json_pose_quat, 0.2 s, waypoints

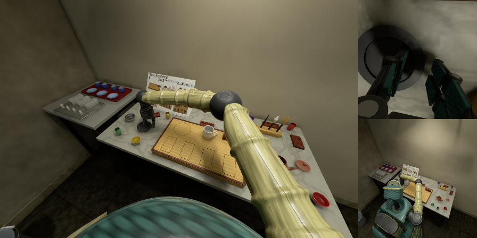R 626 464 36, 0 0 -100, 42 -91 0, 42. Base. Camera 128 32 654, 69 28 -67, 38 -93 0
{"arm": {"position": [0.626, 0.464, 0.036], "rotation": [0.002, 0.977, 0.215, 0.000], "gripper": 0.042}, "base": [0.000, 0.000, 0.000]}

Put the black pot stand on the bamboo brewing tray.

{"arm": {"position": [0.626, 0.464, 0.035], "gripper": 0.014}}
